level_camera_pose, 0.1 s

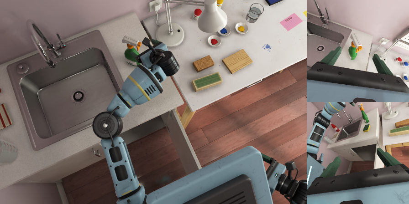R 340 942 62, -74 41 53, 66 32 68, 110. L -45 940 544, -45 60 66, 82 0 57, 96. Camera 2115, 0 95 30, 100 0 0
R585735265426541553566532568110 L489735386455560566582500557096

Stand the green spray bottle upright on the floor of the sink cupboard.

R585736265 L486733388455559567583500556096
